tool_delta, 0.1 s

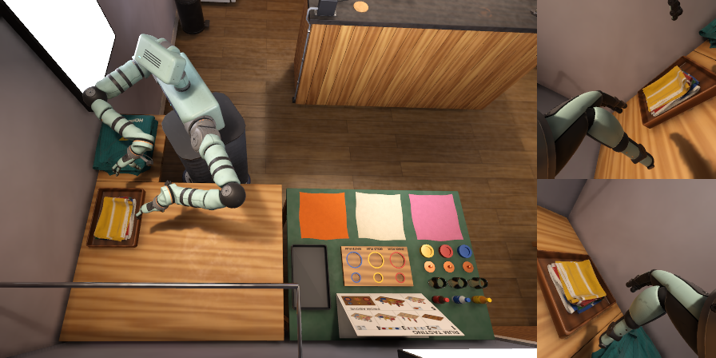R -586 1247 523, -17 98 -11, -90 -20 -39, 81, tips 13 -9 104, 18 88 105, 4 88 105. L -460 1262 330, -16 98 -10, 93 18 31, 81, tips 13 9 104, 18 -88 105, 3 -88 105. Base. Camera 1495, 4 93 37, 100 -4 0

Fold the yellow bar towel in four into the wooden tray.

R492490496500499496499t500500501i500500501m500502500 L513510505499504501500t500501500i500498500m500500500 B500500500
